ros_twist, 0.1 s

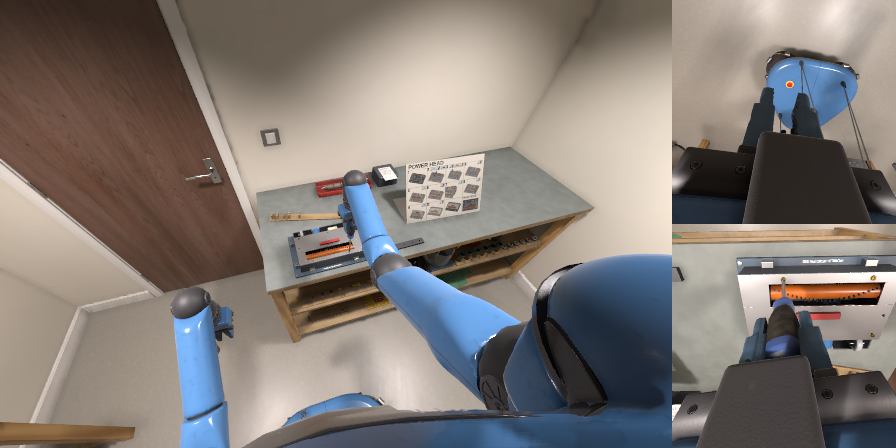R 663 -242 1056, 1 0 -100, -17 99 0, 30. L 414 235 1005, 0 0 -100, 0 -100 0, 22. Base. Head -16 49. Camera 105 -21 1767, 63 -18 -76, -28 -96 0

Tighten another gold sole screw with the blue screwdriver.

right_twist: {linear: {x: 0.000, y: 0.000, z: 0.030}, angular: {x: 0.00, y: 0.00, z: 0.52}}
right_gripper: {position: 0.000}
left_twist: {linear: {x: 0.000, y: 0.000, z: 0.000}, angular: {x: 0.00, y: 0.00, z: 0.00}}
left_gripper: {position: 0.022}
cmd_vel: {linear: {x: 0.000, y: 0.000}, angular: {z: 0.00}}
head: {pan: 0.00, tilt: 0.00}
